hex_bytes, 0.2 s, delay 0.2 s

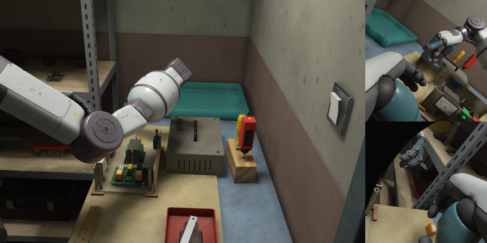R -147 629 1287, -14 99 8, -84 -16 51, 21, tips 24 30 133, 25 87 135, 8 54 93. L -394 613 1231, 56 39 -73, -80 0 -60, 105, tips 21 5 153, 30 -121 155, 6 -121 154. Base. Camera 1549, 1 45 89, 100 -3 0

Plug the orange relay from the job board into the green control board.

67193B8D67F883E61DD3E8008008008008008008008008008008008008008008001D1800800800800800800800800800800800800
